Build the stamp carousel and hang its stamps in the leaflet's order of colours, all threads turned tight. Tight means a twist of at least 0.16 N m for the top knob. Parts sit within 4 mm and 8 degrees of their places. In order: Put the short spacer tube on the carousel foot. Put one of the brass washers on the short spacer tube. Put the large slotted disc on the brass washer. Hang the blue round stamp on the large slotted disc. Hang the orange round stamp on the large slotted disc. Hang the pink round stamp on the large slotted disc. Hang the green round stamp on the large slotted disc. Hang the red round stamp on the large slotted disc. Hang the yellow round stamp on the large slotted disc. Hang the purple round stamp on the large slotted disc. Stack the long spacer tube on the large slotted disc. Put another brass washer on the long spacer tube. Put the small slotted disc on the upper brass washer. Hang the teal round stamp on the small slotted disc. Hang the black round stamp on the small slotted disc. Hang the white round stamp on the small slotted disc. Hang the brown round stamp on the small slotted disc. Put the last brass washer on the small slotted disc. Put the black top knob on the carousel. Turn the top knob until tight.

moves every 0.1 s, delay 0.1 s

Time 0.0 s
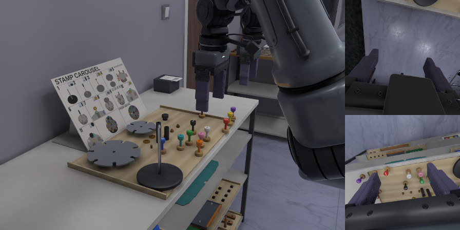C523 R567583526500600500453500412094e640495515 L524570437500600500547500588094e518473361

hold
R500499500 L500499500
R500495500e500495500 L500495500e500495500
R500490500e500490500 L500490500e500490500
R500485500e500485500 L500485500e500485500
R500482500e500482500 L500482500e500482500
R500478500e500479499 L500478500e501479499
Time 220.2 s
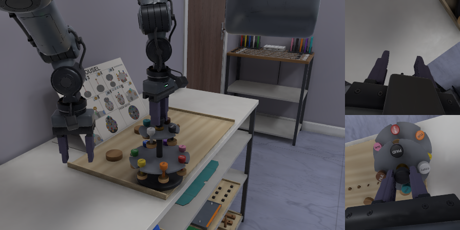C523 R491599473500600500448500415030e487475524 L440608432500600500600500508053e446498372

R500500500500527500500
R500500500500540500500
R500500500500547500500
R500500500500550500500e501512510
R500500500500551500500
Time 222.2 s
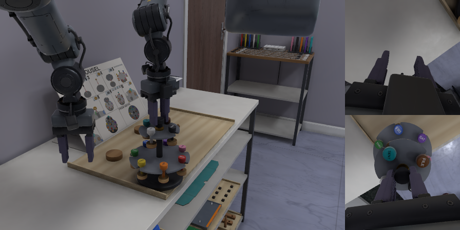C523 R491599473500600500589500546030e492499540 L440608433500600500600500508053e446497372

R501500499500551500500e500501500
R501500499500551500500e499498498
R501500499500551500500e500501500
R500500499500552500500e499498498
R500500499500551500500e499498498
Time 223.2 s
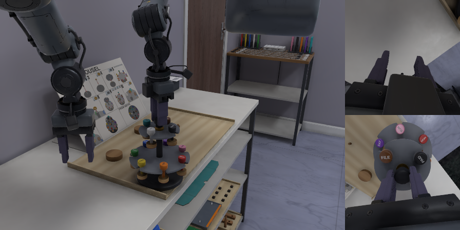C523 R491599473500600500548500412030e493502541 L440608432500600500600500508053e446497372

R500500499500500500510
R500500499500500500509
hold
hold
R500500500500499500500
R500500501500488500500
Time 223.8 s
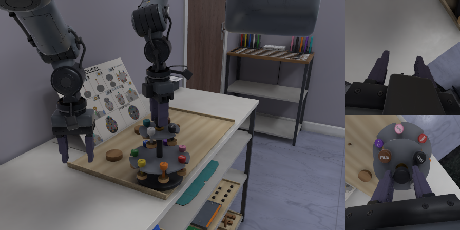C523 R491599473500600500548500412039e493503541 L440608432500600500600500508053e446497372

R500500501500473500500
R500500500500460500500e496488496
R500500500500453500500
R500500500500450500500
R500499500500449500500e496485494
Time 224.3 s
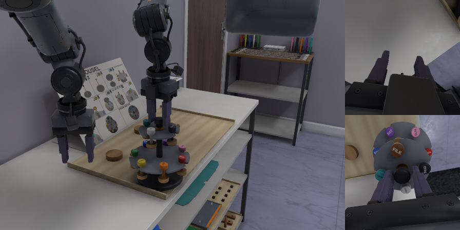C523 R491599473500600500591500459039e492498539 L440608432500600500600500508053e446497372

R500499500500449500500
R500500500500449500500
R500500500500448500500
R500499500500449500500e497484492
R500499500500449500500
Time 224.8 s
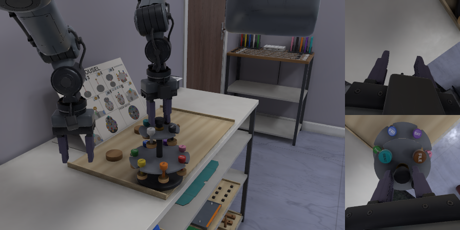C523 R491599473500600500585500553039e490492536 L440608432500600500600500508053e446497372

R500500500500449500500
R500500500500449499500e497485490
R500500500500449499500
R499500500500449500500
R500500500500448500500
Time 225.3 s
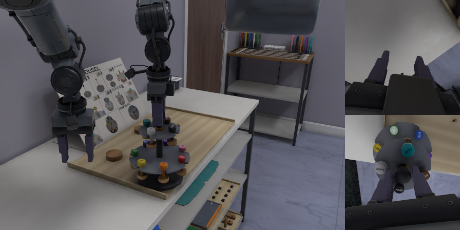C523 R491599473500600500504500600039e488483531 L440608432500600500600500508053e446497372

R500499500499448500500e499484489
R500499500499449500500
R500499500500449500500e500496498
R500500500500449500500
R500500500500449500500e500501500
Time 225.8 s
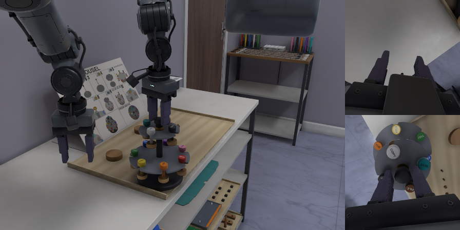C523 R491599473500600500414500551039e487477526 L440608432500600500600500508053e446497372

R500499500500449500500
R500500500500449499500e500501502
R500500500500449499500e500502502
R500500500500449500500e500499500
R500500500500449500500e500499500
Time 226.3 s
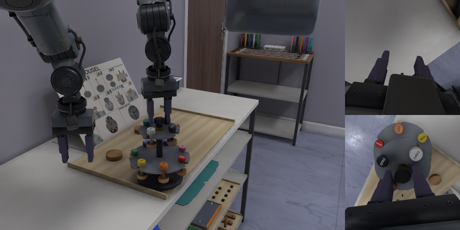C523 R491599473500600500406501467039e487477526 L440608432500600500600500508053e446497372

R500500500500454500500
R500500500500461500500
R500499500500475500500
hold
hold
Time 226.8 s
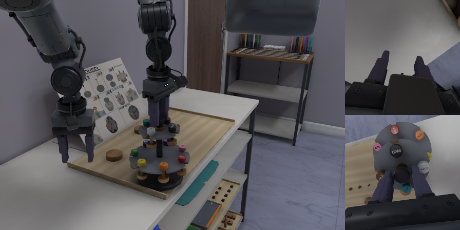C523 R491599473500600500448500415039e487474524 L440608432500600500600500508053e446497372

R500501500500500500461
hold
R500500500
hold
hold
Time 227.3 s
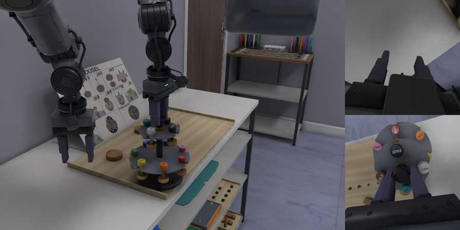C523 R491599473500600500448500415030e487474524 L440608432500600500600500508053e446497372

hold
R500500500500501500500
R500500500500513500500
R500500500500527500500
R500500500500539500500
R500500500500547500500
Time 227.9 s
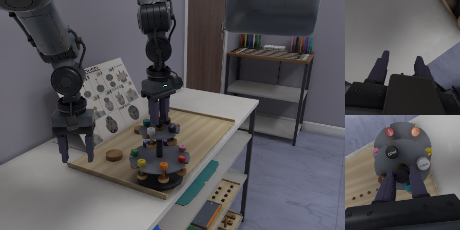C523 R491599473500600500426500432030e487476525 L440608432500600500600500508053e446497372

R500500500500550500500
R500500500500551500500
R500500500500552500500
R500500500500552500500e503512509
R500500500500551500500
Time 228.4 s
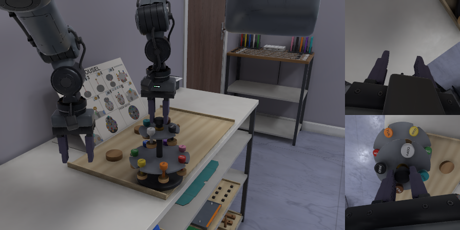C523 R491599473500600500403500522030e488484532 L440608432500600500600500508053e446497372

R501500500500551500500
R501500500500551500500
R501500500500551500500
R501500500500551500500e503512505
R501500500500551500500
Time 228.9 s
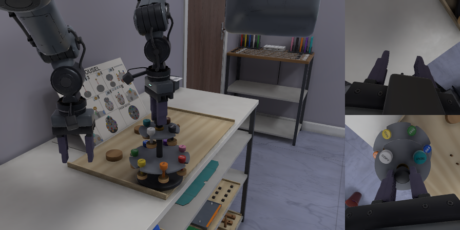C523 R491599473500600500463500593030e490492537 L440608432500600500600500508053e446497372

R501500500500551500500
R501500500500551500500
R501500500500552500500e503511503
R501500499500551500500
R501500499500551500500e500502499
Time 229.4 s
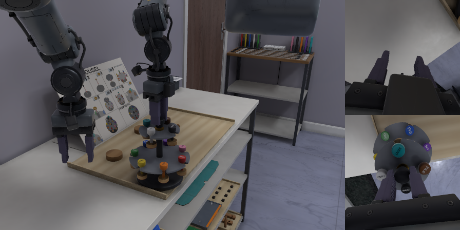C523 R491599473500600500564500576030e492500540 L440608432500600500600500508053e446497372

R501500499500551499500e499498498
R501500499500551499500e500501500
R501500499500552500500e499497499
R501500499500551500500
R501500499500551500500e501504502
